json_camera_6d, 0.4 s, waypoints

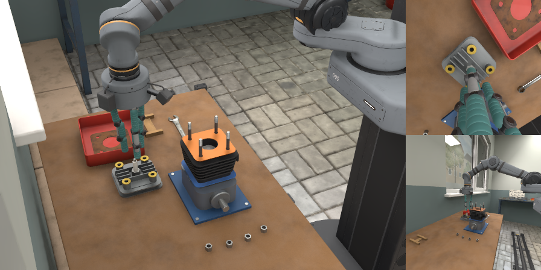R -160 28 1199, 2 79 61, -39 -56 73, 30. Base. Camera 852, 0 -80 -61
{"arm": {"position": [-0.160, 0.028, 1.199], "rotation": [-0.920, 0.250, -0.303, -0.392, -0.555, 0.733], "gripper": 0.030}, "base": [0.000, 0.000, 0.000]}

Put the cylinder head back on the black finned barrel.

{"arm": {"position": [-0.161, 0.068, 1.228], "rotation": [-0.923, 0.239, -0.302, -0.385, -0.560, 0.734], "gripper": 0.030}, "base": [0.000, 0.000, 0.000]}
